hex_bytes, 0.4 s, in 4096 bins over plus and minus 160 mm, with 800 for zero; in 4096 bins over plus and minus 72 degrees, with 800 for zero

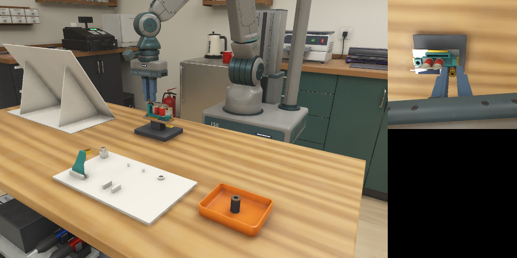R -139 233 890, 0 100 0, -90 0 44, 13. Base. Camera 353, 0 36 93, 100 -1 0

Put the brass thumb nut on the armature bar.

7F58018007FF800805CAF800800800
